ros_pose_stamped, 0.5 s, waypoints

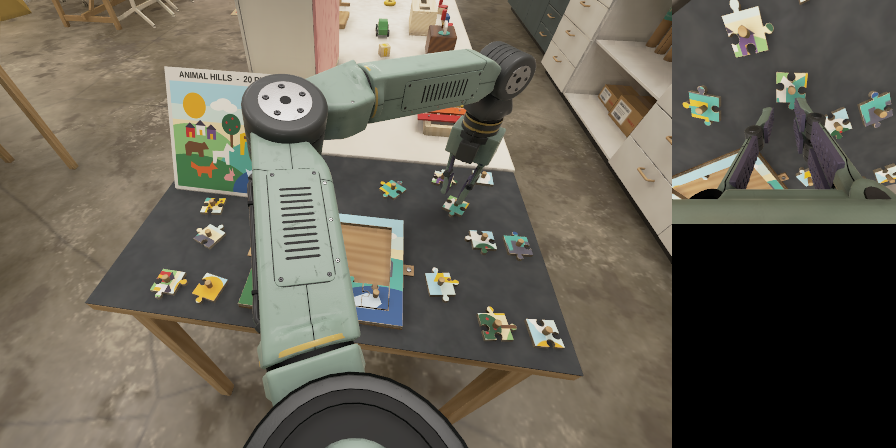R 764 -168 70, -1 1 -100, -44 -90 0, 26. Base. Camera 233 11 529, 65 10 -75, 15 -99 0
pose: {position: {x: 0.7645, y: -0.1679, z: 0.0700}, orientation: {x: -0.974, y: 0.227, z: 0.008, w: 0.003}}
gripper: {position: 0.0259}
base: {forward: 0.0000, left: 0.0000, turn_left: 0.000}

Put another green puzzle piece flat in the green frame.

pose: {position: {x: 0.7808, y: -0.1893, z: 0.0621}, orientation: {x: -0.974, y: 0.227, z: 0.000, w: 0.001}}
base: {forward: 0.0001, left: 0.0000, turn_left: 0.000}
